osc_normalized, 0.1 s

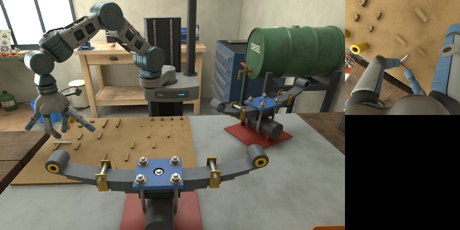R 529 -381 67, 0 0 -100, 100 -8 0, 20, tips 0 -19 157, 124 0 138, 0 20 157, -124 0 138. Base. Camera 1216 36 487, -89 1 -46, 2 100 -2

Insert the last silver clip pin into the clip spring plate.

[-0.001, -0.003, -0.022, 0.000, 0.000, 0.000, 0.75, 0.000, 0.000, 0.000, 0.000, 0.000, 0.000, 0.000, 0.000, 0.000, 0.000, 0.000, 0.000, 0.000, 0.000, 0.000]
